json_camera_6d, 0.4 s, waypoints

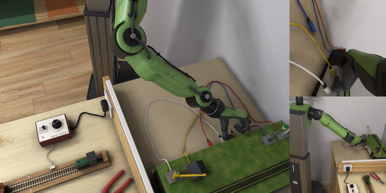R 328 140 872, 32 91 24, 92 -36 14, 19, tips 16 21 106, 18 67 108, 6 44 74, -10 41 65. Base. Camera 841, 7 -55 -83
{"arm": {"position": [0.328, 0.140, 0.872], "rotation": [-0.221, -0.177, 0.959, 0.920, -0.363, 0.145], "gripper": 0.019, "thumb": [0.016, 0.021, 0.106], "index": [0.018, 0.067, 0.108], "middle": [0.006, 0.044, 0.074], "ring": [-0.010, 0.041, 0.065]}, "base": [0.000, 0.000, 0.000]}

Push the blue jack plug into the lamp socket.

{"arm": {"position": [0.331, 0.111, 0.832], "rotation": [-0.215, -0.173, 0.961, 0.921, -0.362, 0.141], "gripper": 0.013, "thumb": [0.017, 0.027, 0.106], "index": [0.017, 0.067, 0.107], "middle": [0.006, 0.044, 0.074], "ring": [-0.010, 0.040, 0.066]}, "base": [0.000, 0.000, 0.000]}
